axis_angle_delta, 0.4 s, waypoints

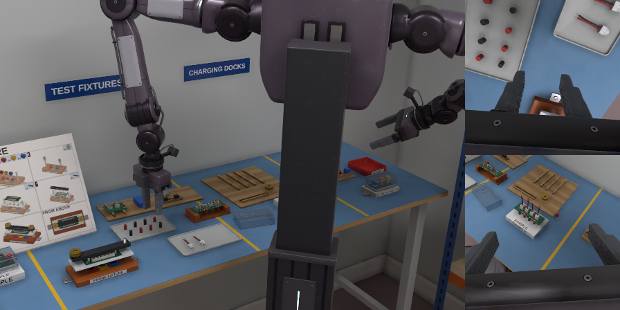R 348 -154 280, 21 83 -52, 97 -10 22, 110. L 18 442 115, 0 0 -100, -50 -86 0, 42. Base. Camera -1461 -111 922, 90 20 -38, 23 -97 2

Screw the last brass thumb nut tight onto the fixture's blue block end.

right rotation: 0.87 -0.46 0.15 0.1
left position: 8.7 -5.2 -0.1; rotation: -0.01 -0.01 1.00 26.5
base: 0.0 0.0 0.0
